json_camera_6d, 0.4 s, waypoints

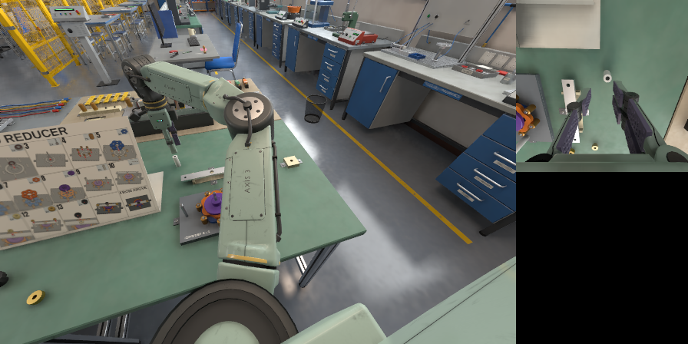R -308 -98 663, 0 70 71, -31 -68 67, 36. Base. Camera 520, 0 -69 -72
{"arm": {"position": [-0.308, -0.098, 0.663], "rotation": [-0.950, 0.225, -0.215, -0.311, -0.675, 0.669], "gripper": 0.036}, "base": [0.000, 0.000, 0.000]}

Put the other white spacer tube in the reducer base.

{"arm": {"position": [-0.325, -0.089, 0.682], "rotation": [-0.950, 0.224, -0.216, -0.311, -0.683, 0.661], "gripper": 0.036}, "base": [0.000, 0.000, 0.000]}
